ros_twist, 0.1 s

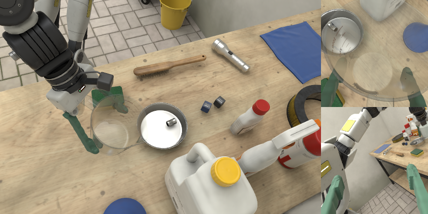R 484 -55 311, -41 91 -7, 85 36 -38, 124. L 622 640 128, 6 46 -89, 99 -13 0, 108. Camera 813 796 655, -49 -9 -87, -36 93 10

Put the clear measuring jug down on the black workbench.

right_twist: {linear: {x: 0.000, y: 0.000, z: 0.000}, angular: {x: 0.00, y: 0.00, z: 0.00}}
right_gripper: {position: 0.124}
left_twist: {linear: {x: 0.028, y: 0.001, z: -0.014}, angular: {x: 0.40, y: -0.11, z: -0.57}}
left_gripper: {position: 0.098}
